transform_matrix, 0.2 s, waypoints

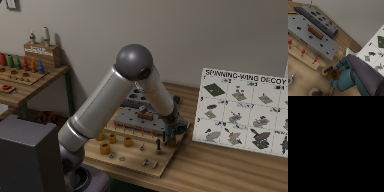R 501 -197 42, 1 0 -100, 100 -2 1, 17, tips 15 23 125, 15 68 126, 6 43 74, -10 40 66, -21 39 60. Base. Camera -688 -551 943, 81 32 -49, 36 -93 -1
matrix: 0.021 1.000 0.005 0.501 1.000 -0.021 -0.001 -0.197 -0.001 0.005 -1.000 0.042; gripper: 0.017; thumb: 0.015 0.023 0.125; index: 0.015 0.068 0.126; middle: 0.006 0.043 0.074; ring: -0.010 0.040 0.066; little: -0.021 0.039 0.060
base: 0.000 0.000 0.000

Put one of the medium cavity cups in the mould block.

matrix: 0.021 1.000 0.005 0.502 1.000 -0.021 -0.001 -0.196 -0.001 0.005 -1.000 0.050; gripper: 0.001; thumb: 0.016 0.044 0.118; index: 0.018 0.046 0.119; middle: 0.006 0.043 0.072; ring: -0.010 0.040 0.064; little: -0.021 0.039 0.058
